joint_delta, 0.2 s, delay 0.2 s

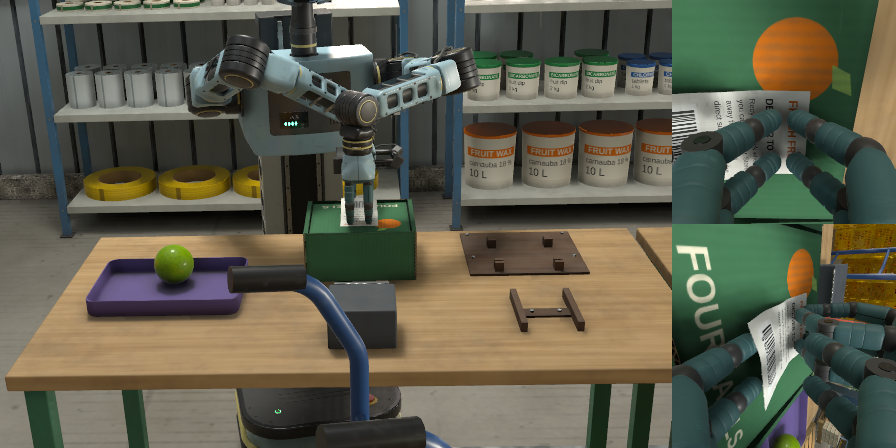R joints 118 -10 -110 110 66 -96 134, 427 50 138, 81 -21 -54, 53 -13 84, 32, tips 19 -25 131, 19 23 131, -19 23 132, -19 -25 131. L joints 106 16 -103 80 -75 83 50, 508 32 119, 3 0 -100, 98 -20 3, 3, tips 18 10 131, 19 -9 131, -19 -10 131, -19 10 131. Torso joints 603. Base. Camera 2231 -319 792, -92 16 -36, 18 98 -3

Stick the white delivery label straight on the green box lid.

R500501501498501502497499t500502500i500500500m500500500r500502500 L491497495495497493498505t500503501i500499501m500499500r500504502 B500500500
